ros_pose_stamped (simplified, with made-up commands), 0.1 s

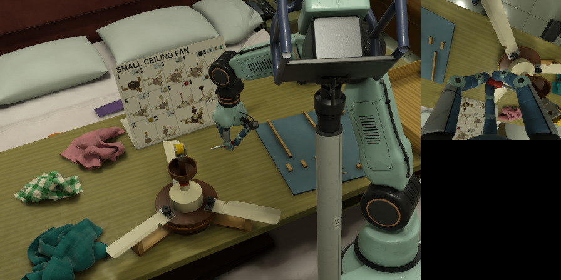R 370 233 256, 0 -1 -100, 20 98 -1, 10, tips 0 -12 144, 11 4 146, -14 6 146. Base. Camera -707 728 1290, 70 -28 -65, -42 -91 -6
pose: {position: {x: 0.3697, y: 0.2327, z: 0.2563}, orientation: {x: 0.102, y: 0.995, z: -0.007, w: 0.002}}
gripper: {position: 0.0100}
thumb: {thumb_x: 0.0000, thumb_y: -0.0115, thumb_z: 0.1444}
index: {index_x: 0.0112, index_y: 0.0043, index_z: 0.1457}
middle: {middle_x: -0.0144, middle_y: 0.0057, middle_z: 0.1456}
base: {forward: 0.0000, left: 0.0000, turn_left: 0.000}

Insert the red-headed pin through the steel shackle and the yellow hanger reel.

pose: {position: {x: 0.3747, y: 0.2718, z: 0.2714}, orientation: {x: 0.105, y: 0.994, z: -0.003, w: 0.001}}
gripper: {position: 0.0000}
thumb: {thumb_x: 0.0000, thumb_y: -0.0061, thumb_z: 0.1413}
index: {index_x: -0.0038, index_y: 0.0003, index_z: 0.1387}
middle: {middle_x: 0.0006, middle_y: 0.0017, middle_z: 0.1386}
base: {forward: 0.0001, left: -0.0001, turn_left: 0.000}
